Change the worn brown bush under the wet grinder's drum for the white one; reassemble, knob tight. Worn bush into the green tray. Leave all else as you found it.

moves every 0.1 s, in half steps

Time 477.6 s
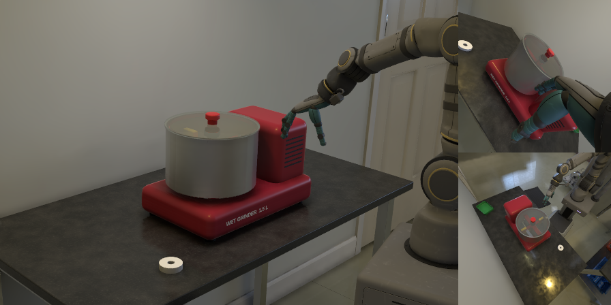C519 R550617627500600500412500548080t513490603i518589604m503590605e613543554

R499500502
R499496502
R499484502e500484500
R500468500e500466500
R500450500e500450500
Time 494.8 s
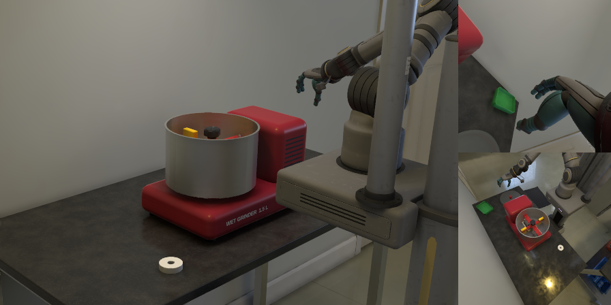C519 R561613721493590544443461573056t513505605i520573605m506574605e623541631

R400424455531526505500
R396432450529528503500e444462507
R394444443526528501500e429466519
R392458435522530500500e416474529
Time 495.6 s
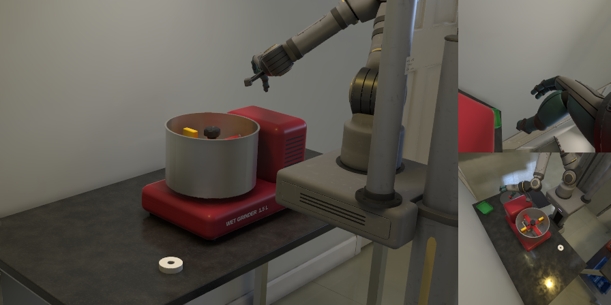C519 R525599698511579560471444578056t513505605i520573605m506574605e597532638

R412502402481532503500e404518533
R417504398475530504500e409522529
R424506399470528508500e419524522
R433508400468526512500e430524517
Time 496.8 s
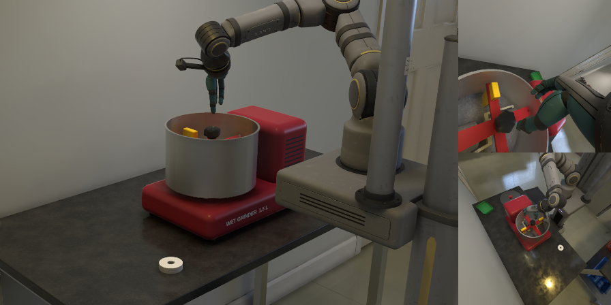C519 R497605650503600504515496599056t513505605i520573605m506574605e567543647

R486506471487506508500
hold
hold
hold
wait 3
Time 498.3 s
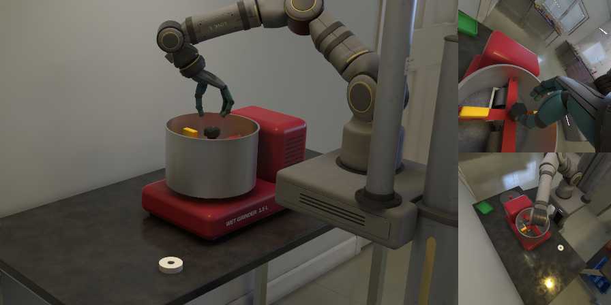C519 R495609647500600500599500511042t513512605i520568605m506567605e546544635

R503524500500630500500i500502500
R502526501500630500500e506540536
R502526501500630500500e525530544
R502526501498630499500e548530558
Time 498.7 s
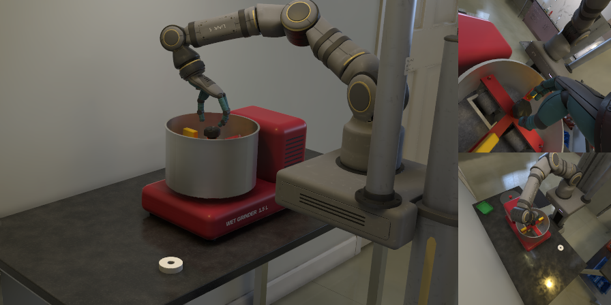C519 R495614647500600501578501438045t513510605i520569605m506569605e546551640

R502524501500632500500e574528569
R502524501500632500500e599534574
R502520501500632500500e618538572
R502518501499630502500e629540563
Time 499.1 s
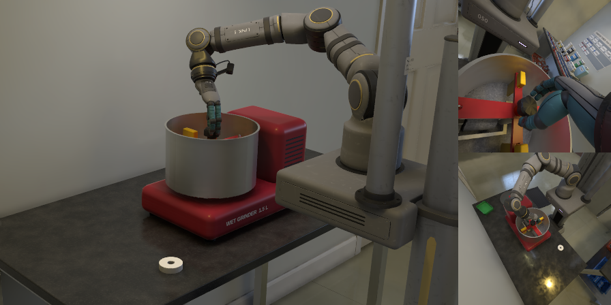C519 R495618647501600501521501402045t513510605i520569605m506569605e561556652

R502514501499630502500e635544551
R500510500500630503500e634520528
R500504500500632503500e621480501
R500502500500624503500
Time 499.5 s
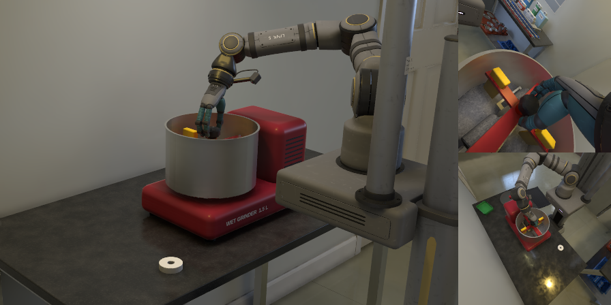C519 R495620647501600500437500422045t513510605i520569605m506569605e583560658

R501500498500588503500
hold
hold
hold
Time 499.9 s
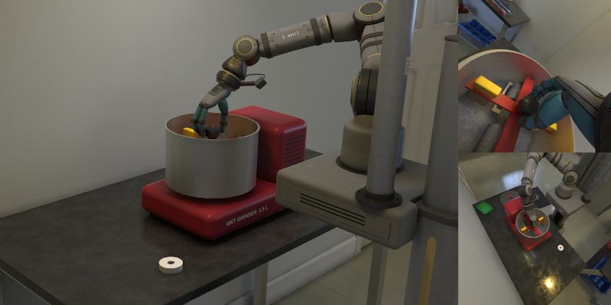C519 R495620647500600500418500443045t513510605i520569605m506569605e590552655

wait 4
Rt500503500i500497500m500497500
Rt500505500i500495500m500495500
Rt500505500
Rt500505500i500495500m500495500
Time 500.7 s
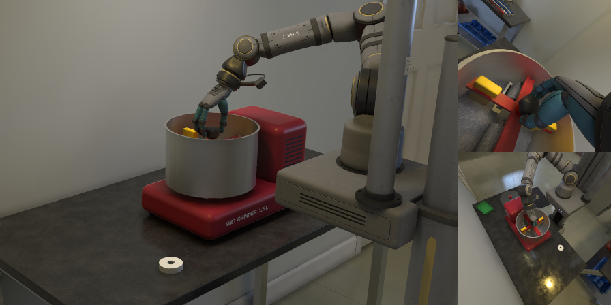C519 R495620647500600500418500443040t513513605i520565606m506566605e590552655

Rt500504500i500495500m500495500
Rt500499500i500499500m500495500
Rt500507499i500496499m500497499
Rt502523494i499489498m499490497
Rt503535487i498482495m499485494
Rt502528491i498486497m499488496
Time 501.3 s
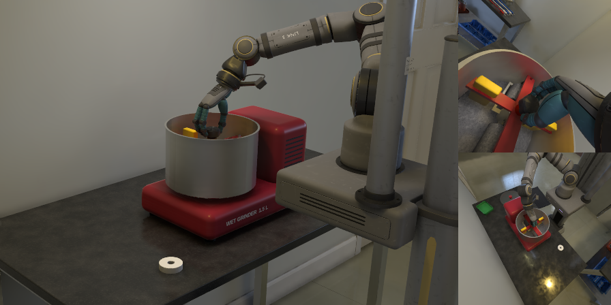C519 R495620647500600500418500443032t513517604i520563605m505562605e590552655

R499500502500494500500t503529490i498483496m500485495
R499500502500454500500t503529490
R499500502500410500500t503530489i498482495
R500500500500374500500t501532488i498481495m500484494
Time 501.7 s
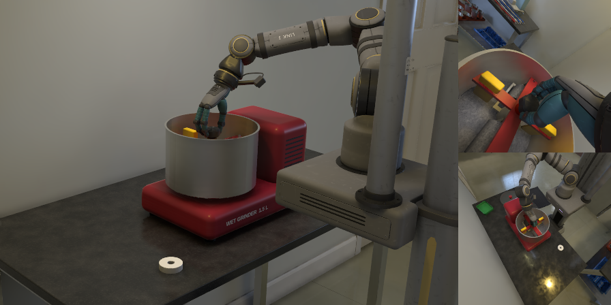C519 R495620647500600500426500432031t516518604i520563605m505561605e587558657

R501500498500362500500t498535485i498479494m500483493
R503500500500358500500t495537484i498477493m500482493
R504500501501358498500t495537484
R504500501501360498500t497537484
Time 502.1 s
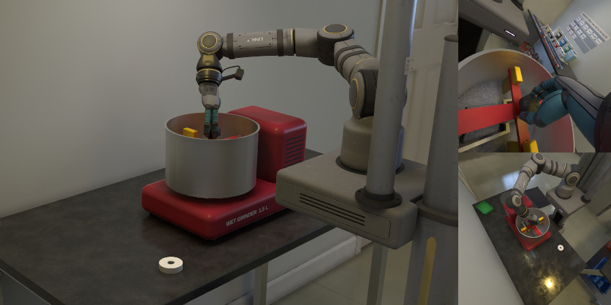C519 R495620647499600500498500400030t516518604i521563605m504561605e567567658

R502500501501360498500m501480492
R502500501500360500500e408484450
R499500502500360500500e424454442
R499500502502360501500e441426437
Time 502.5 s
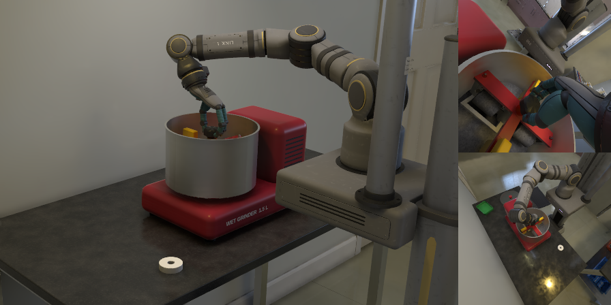C519 R495620646499600499580500440030t510518604i521561605m504562605e550565650

R499500502502362501500e461416437
R500500503502360501500t506537484e483412440
R500500503502360501500
R502500504502360501500
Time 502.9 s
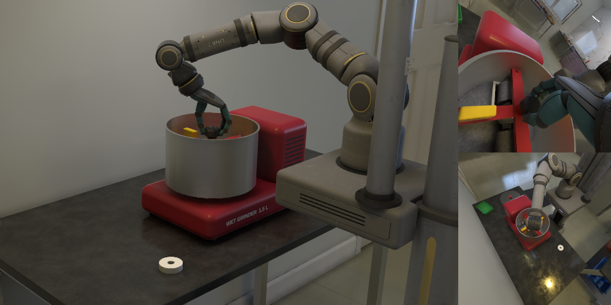C519 R495620646500600499598500518030t509518604i521561605m504562605e545551640

R502500504500362500500
R502500504500362500500t508537484
R502500504500360500500
R502500504499360502500
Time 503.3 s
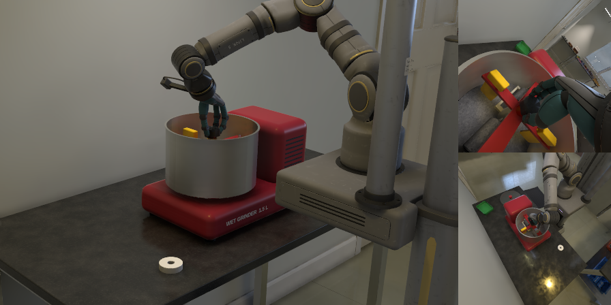C519 R495620646500600500553500585030t510518604i521560605m504561605e553541638

R501500506499360502500
R499500504499360502500e605452500
R499500504499360502500
R499500504499360502500
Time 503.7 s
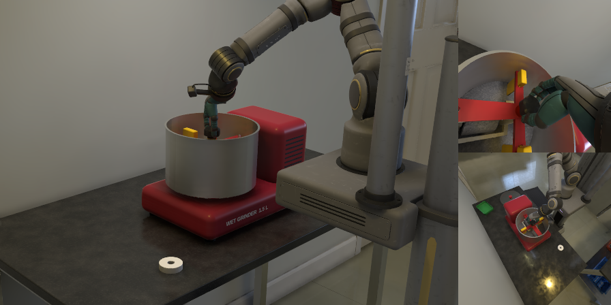C519 R495620646500600500472500596030t511516604i521560605m504560605e570532637

R500502503499362502500t507539483i497481494m501482492e607498518
R500502503499372502500
R500502503499384502500e580536539
R499500502499406502500
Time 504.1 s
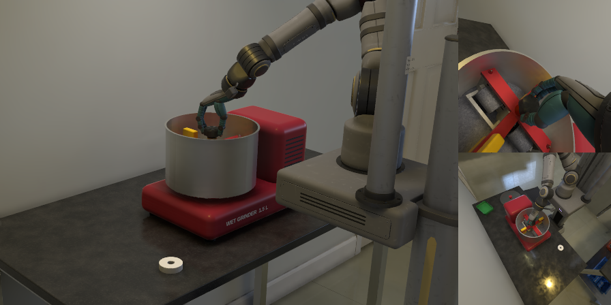C519 R496620647501600500413501549030t513517604i522560605m506560605e586533641

R499500502499442502500
R499500502499474502500
hold
hold
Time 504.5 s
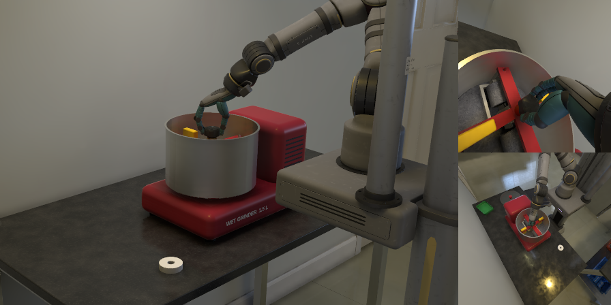C519 R495620647500600501403500524030t514517604i522560605m506560605e591537645

hold
R500500500t502526493i497488497m499489497
R500500497499508502500t500505500i499498500m500498500
R501500498498536499500t500499500i500501500m500501500
R501500498498568499500t501499500i500501500m501501500e454454458
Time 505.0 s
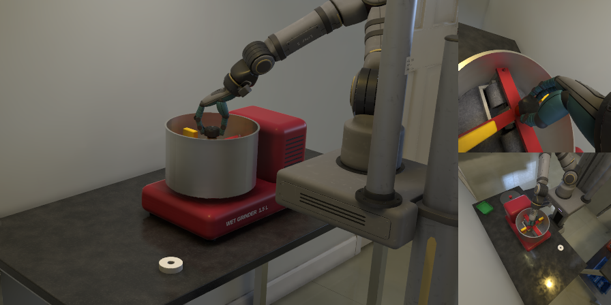C519 R495620646500600500404500527033t513515605i522561606m506561605e590536643

R500500500500598500500t501498500i500502500m501501500
R499500502502618501500t501498500i500502500m500501500
R499498502502632501500t501492499i499507499m500506499e405490475
R499496502502638501500t500494499m499509499
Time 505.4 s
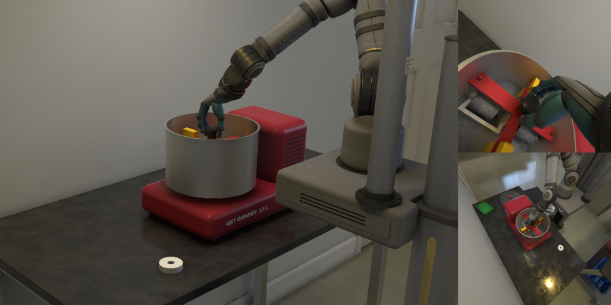C519 R495620646500600499442501581039t513512605i522565605m506565605e577529636

R500498500501640498500t500497500i498504500m499506500
R502498501501640498500t499501500m499501500
R501500498501640498500m500498500e399552505
R501500498501640498500i500499500
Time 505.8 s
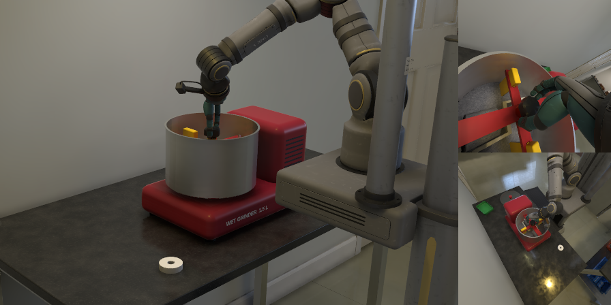C519 R495620647499600499521501598047t513509604i520569605m505570605e560535636

R501500498500640497500i500499500
R502500501500638497500
R502500501500638497500
R502500501501638498500
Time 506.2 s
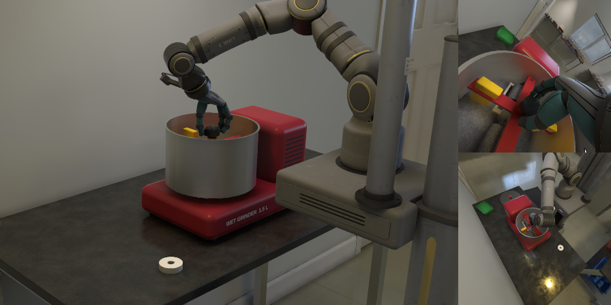C519 R495620646500600499587501550045t513510604i520568605m506569605e547545637

R502500501500638500500
R502500501500638500500
R502500501500638500500
R502500501500638500500
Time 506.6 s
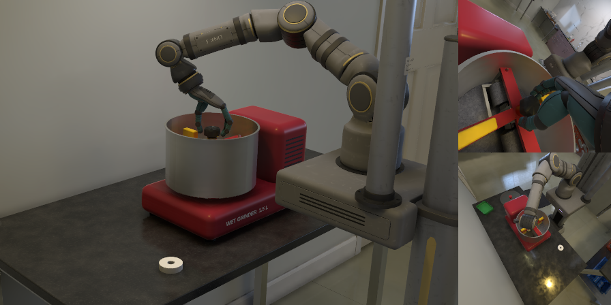C519 R495620646499600500595500469045t513510604i520568605m506569605e544553640

R499498502500638500500e549518549
R500500503500638500500e576522565
R502500501498638499500e604528575
R502498501498640499500e623530571
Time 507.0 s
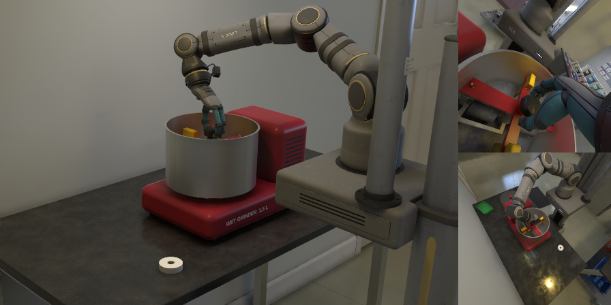C519 R495620646500600501542501409045t513510604i520568605m506569605e555556649

R503498500500640500500e637532562
R500496500499640502500e643532546
R500496500500638503500e639510524
R500494500500638503500
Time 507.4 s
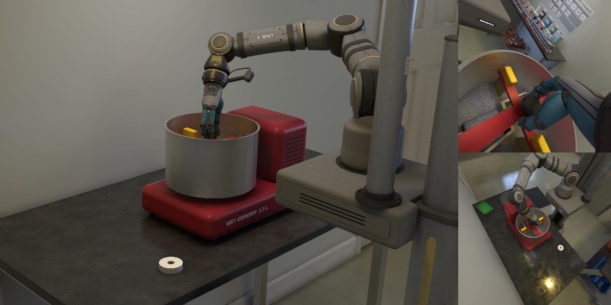C519 R495620646501600500460500408045t513510604i520568605m506569605e578561658

R500496500500622503500
R501498498500578503500
R501500498500536503500
hold
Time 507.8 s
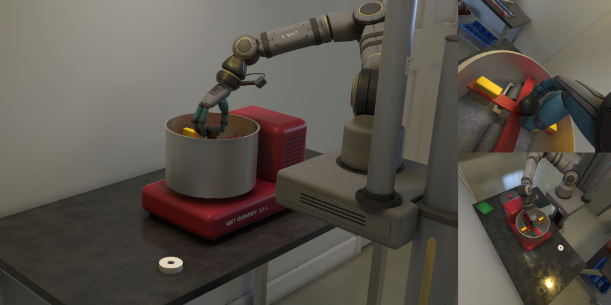C519 R496620646500600500418500443045t513510604i520568605m506569605e590552655

hold
hold
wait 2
R498500499
hold
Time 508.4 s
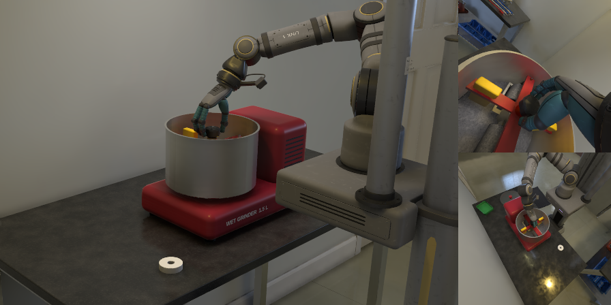C519 R495620646500600500418500443045t513510604i520568605m506569605e590552655

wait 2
R500500500500498500500t500502500i500498500m500499500
Rt500505500i500495500m500495500
hold
R502498501500492500500t500505500i500495500m500495500
